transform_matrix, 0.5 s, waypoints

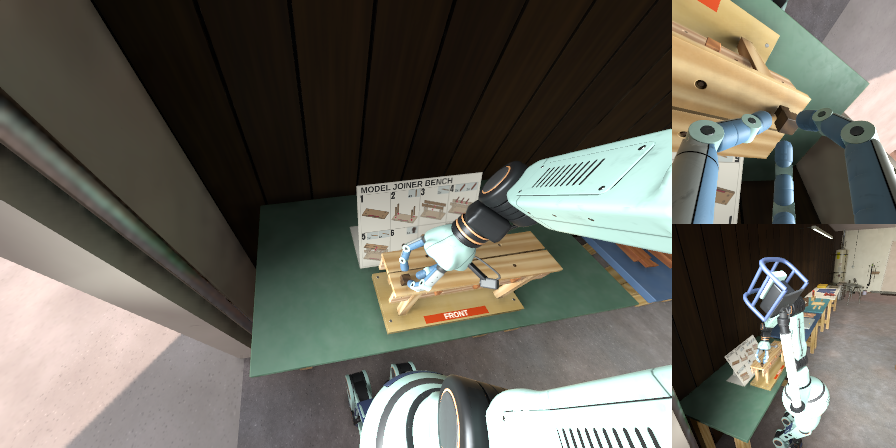R 236 -13 244, 0 38 -93, -2 93 38, 28, tips 0 -22 146, 19 11 146, -19 11 147. Base. Head -10 52. Camera 48 197 709, 61 -11 -79, -17 -99 0
matrix: -1.000 -0.018 -0.004 0.236 -0.018 0.925 0.379 -0.013 -0.003 0.379 -0.925 0.244; gripper: 0.028; thumb: 0.000 -0.022 0.146; index: 0.019 0.011 0.146; middle: -0.019 0.011 0.147
base: 0.000 0.000 0.000
head: -0.173 0.906

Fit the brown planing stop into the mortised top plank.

matrix: -1.000 -0.019 -0.002 0.234 -0.019 0.999 0.051 -0.004 0.001 0.051 -0.999 0.253; gripper: 0.010; thumb: 0.000 -0.014 0.146; index: 0.011 0.006 0.147; middle: -0.011 0.007 0.147
